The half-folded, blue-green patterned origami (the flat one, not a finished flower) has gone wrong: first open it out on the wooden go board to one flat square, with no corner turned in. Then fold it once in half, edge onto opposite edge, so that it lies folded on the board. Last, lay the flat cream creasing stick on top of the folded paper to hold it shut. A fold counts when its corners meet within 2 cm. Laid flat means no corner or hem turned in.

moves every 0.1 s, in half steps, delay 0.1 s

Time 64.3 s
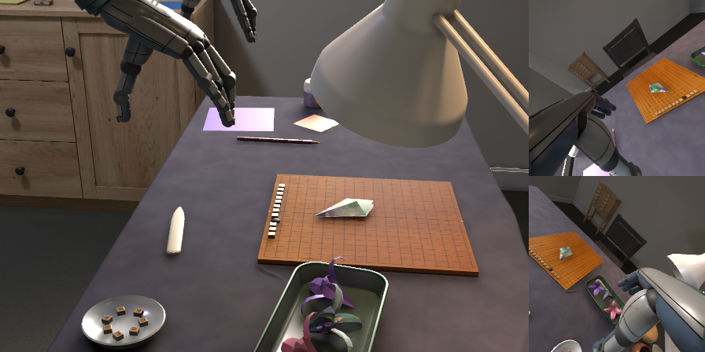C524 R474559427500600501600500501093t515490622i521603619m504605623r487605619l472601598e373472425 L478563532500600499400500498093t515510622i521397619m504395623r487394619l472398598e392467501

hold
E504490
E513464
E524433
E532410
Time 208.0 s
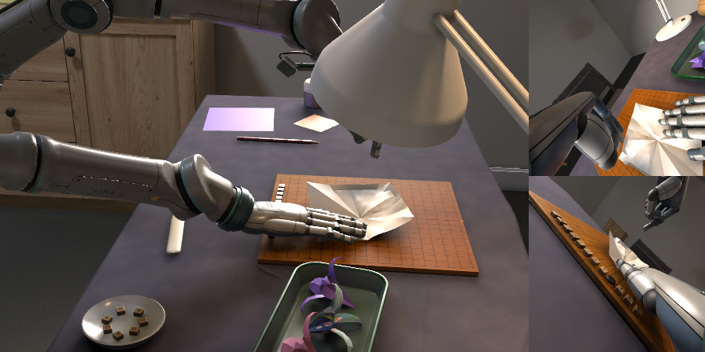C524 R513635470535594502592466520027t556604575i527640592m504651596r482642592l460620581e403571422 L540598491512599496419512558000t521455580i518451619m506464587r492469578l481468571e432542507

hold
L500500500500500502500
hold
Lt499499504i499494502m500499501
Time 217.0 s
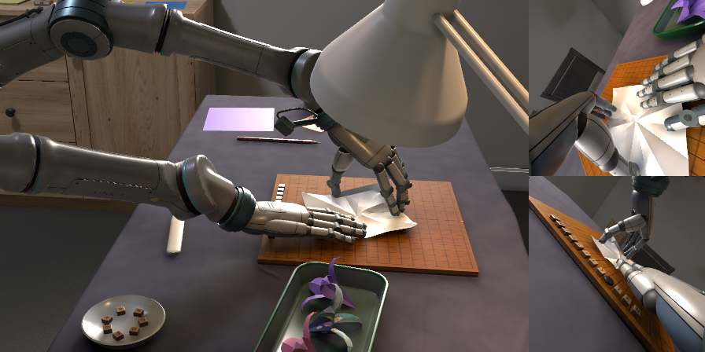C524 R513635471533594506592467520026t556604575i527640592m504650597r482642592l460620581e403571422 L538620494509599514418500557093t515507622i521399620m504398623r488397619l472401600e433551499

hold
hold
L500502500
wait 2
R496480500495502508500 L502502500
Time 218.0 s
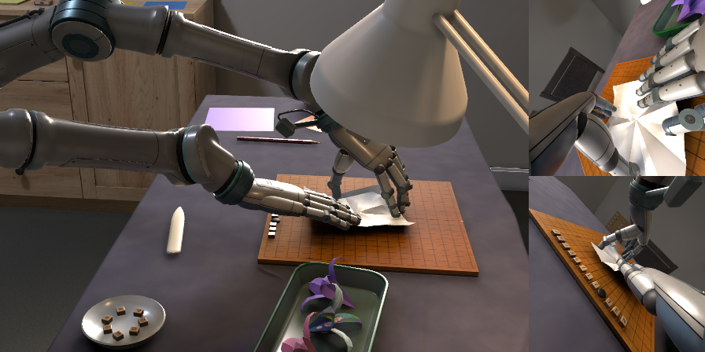C524 R508627473522598499596479520025t556604575i527640592m505647599r482642592l460620581e403566423 L539621494509599514418499557093t515507622i521399620m504398623r488397619l472401600e434551500

R464498527491500513500e499490510
R477514516495500510500
R488520505
R494520502 L500502500
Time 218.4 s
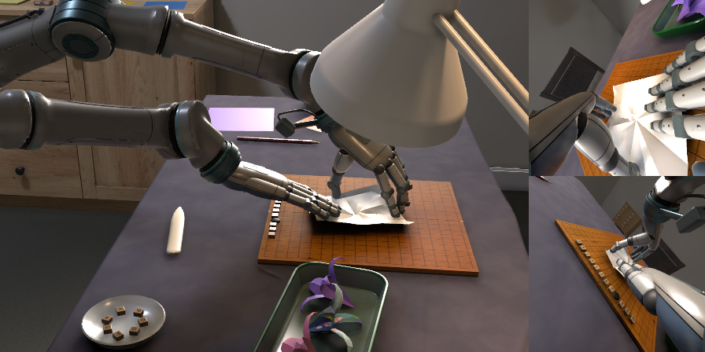C524 R501626477514599494597488521026t556604575i527640592m505650597r482642592l460620581e402562425 L539621494509599514418499557093t515507622i521399620m504398623r488397619l472401600e434551500

R496514500
R498508500 Lt501500500
hold
hold
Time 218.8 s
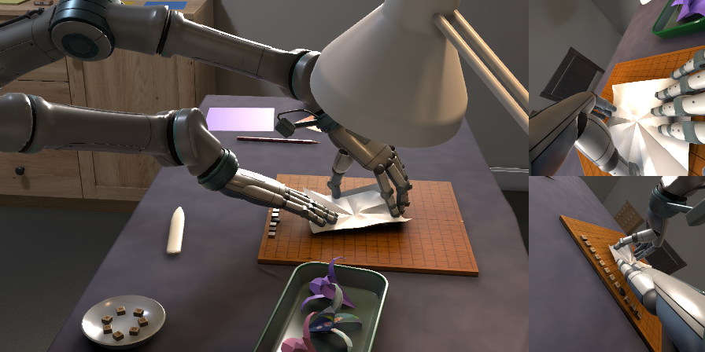C524 R500629477513599494597488521026t556604575i527640592m505650597r482642592l460620581e402563425 L539621494509599514418499557093t515507622i521399620m504398623r488397619l472401600e434551499

R494502498
R489502493
R487502491
R487502493
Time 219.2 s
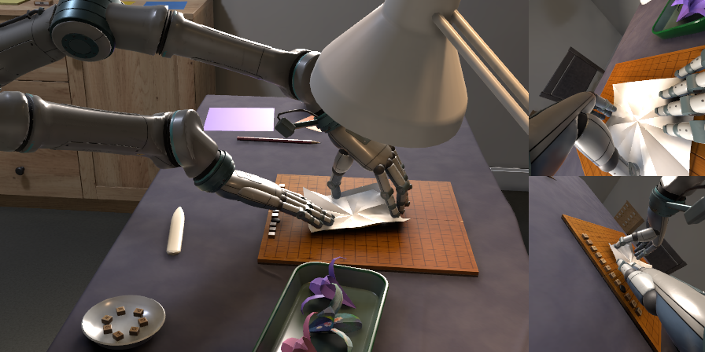C524 R499629477514599494597488521026t556604575i527640592m505650597r482642592l460620581e402562424 L539621494509599514418499557093t515507622i521399620m504398623r488397619l472401600e434551499

R489504493
R489502493
R489502493 Lt502501500
R489498493
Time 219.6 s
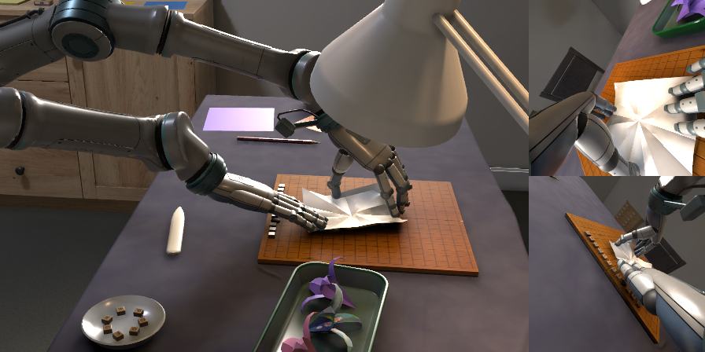C524 R496630475514599494597488521026t556604575i527640592m505650596r482642592l460620581e401559421 L539621494509599514418499557093t515507622i521399620m504398623r488397619l472401600e434551500

R494480496
R506464496500500500500
R541472493505500492500e504516498
R569496489511500483500e514544503
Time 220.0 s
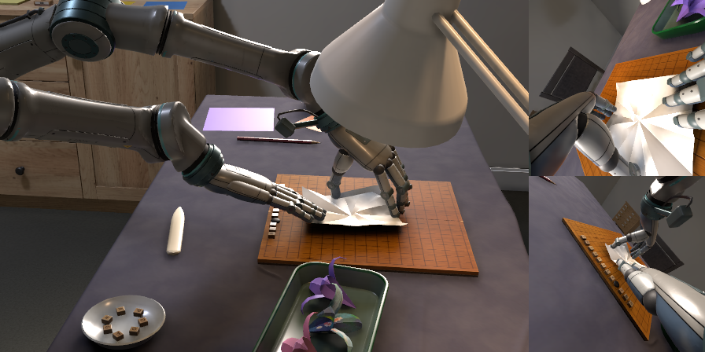C524 R495625474514599494597488521026t556604575i527640592m505650597r482642592l460620581e400556420 L539621494509599514418499557093t515507622i521399620m504398623r488397619l472401600e434551500

R577524488516498475500
R565540493516498473500 Lt501499501
R538540499509498483500
R514536501 Lt501498501
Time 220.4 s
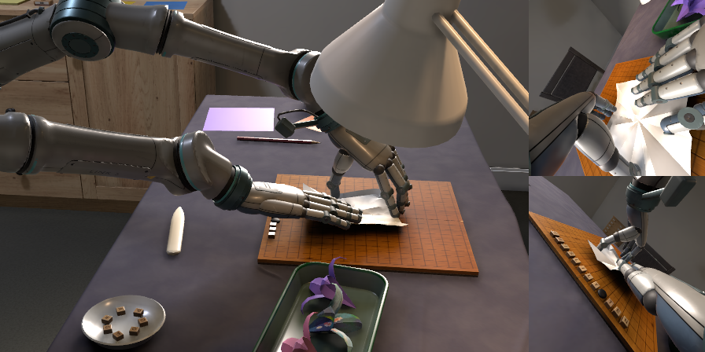C524 R511629472530595504593469520026t556604575i527640592m505650597r482642592l460620581e403566422 L539621494509599514418499557093t516508622i521399620m504398623r488397619l472401600e434551499

R502524500 Lt500498500
R500512500
R502508500
hold
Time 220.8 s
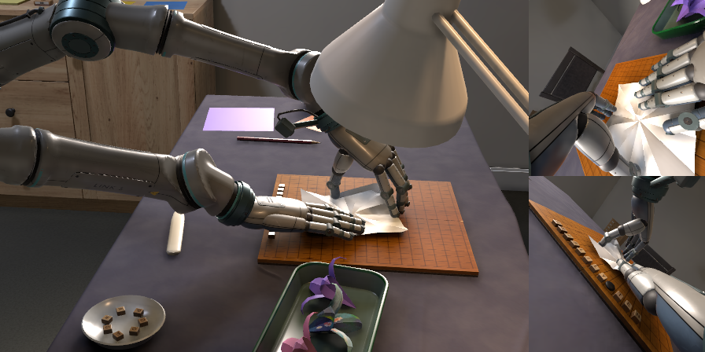C524 R512633472532595505593468520026t556604575i527640592m505650597r482642592l460620581e403569423 L539621494509599514418499557093t515508622i521399620m504398623r488397619l472401600e434551499

R500504500
Lt500498500
hold
hold
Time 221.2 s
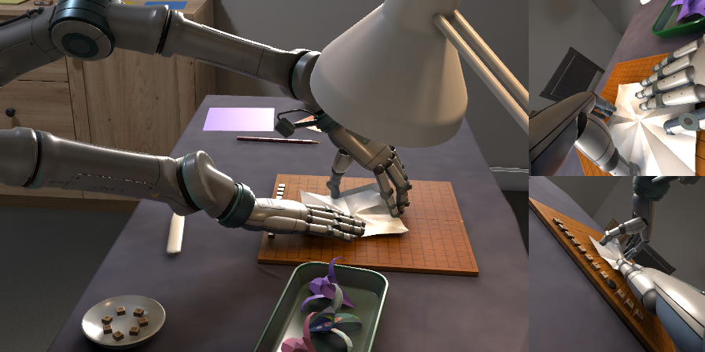C524 R512634472532595505593468520026t556604575i527640592m505650597r482642592l460620581e403570423 L538621494509599514418499557093t515507622i521399620m504398623r488397619l472401600e434551499

Lt500498500
R502498500
R508490501
R516480499
R528478498496502506500
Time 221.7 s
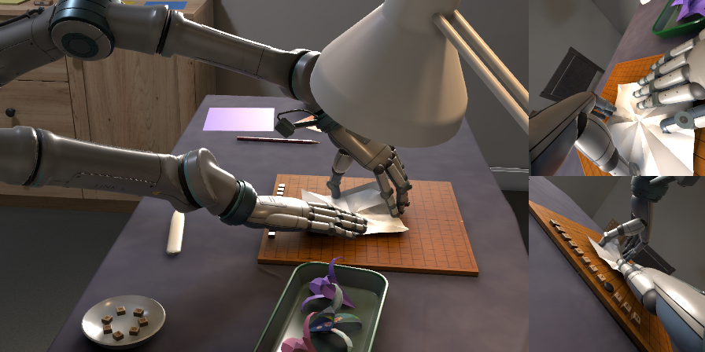C524 R513633472532595505593468520026t556604575i527640592m505650597r482642592l460620581e403570424 L539621494509599514418499557093t515507622i521399620m504398623r488397619l472401600e434551499

R532486499493502511500 Lt500499501
R518502501497500510500
R506512500
R502512498
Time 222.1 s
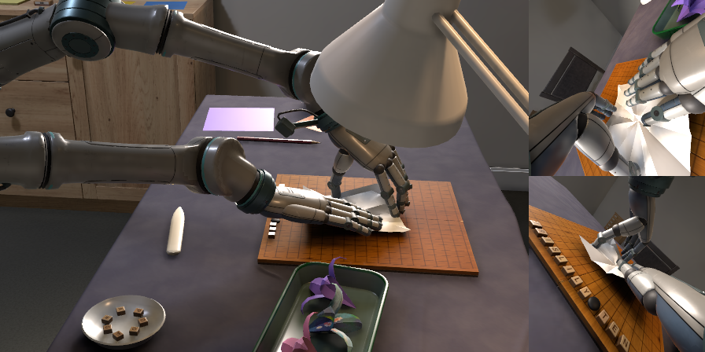C524 R518631472525597503595475520026t556604575i527640592m505650597r482642592l460620581e404576431 L539620494509599514418499557093t515506622i521399620m504398623r488397619l472401600e433551499

R500512500
R500508500 Le501492514
Le504484526
Le504484528
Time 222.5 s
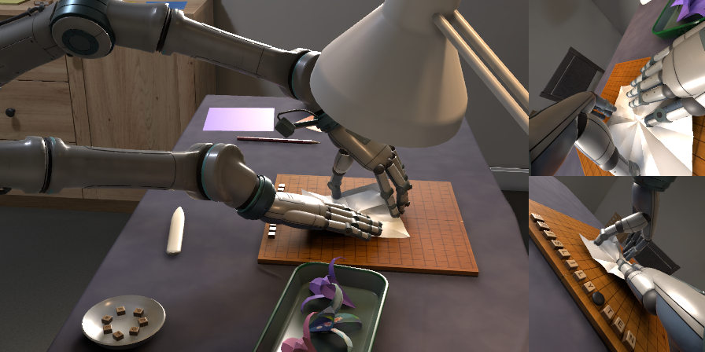C524 R518633472526597503594474520026t556604575i527640592m505650597r482642592l460620581e404578431 L539621494509599514418499557093t515506623i521399620m504398623r488397619l472401600e434550500

L502500502t500500499e502484528
L500484502e498482522
L498462502500498498500e489476509
L492444497498488500500t500501500e481472488
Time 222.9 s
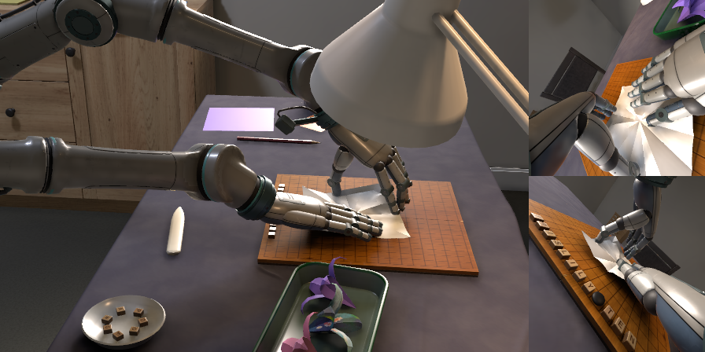C524 R518633472526597503594474520026t556604575i527640592m505650597r482642592l460620581e404578431 L539620494509599515418499557092t515506622i521399620m504398623r488397620l472401600e434547506

L487442493496478502500e474474472
L487462493496470502500e475482462
L484488497496466502500e475492458
L484498499496464502500e477500456
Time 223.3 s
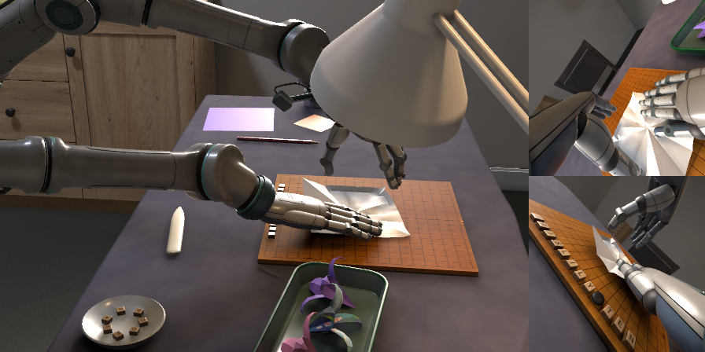C524 R518633472526597503594474520026t556604575i527640592m505650597r482642592l460620581e404578431 L536609493506599513409500541093t515507622i521399620m504398623r488397620l472401600e429542501

L484500499496464502500e478506454
R500500500 L484498497498466502500e479508456
L482498497498464502500
L482498497496464502500
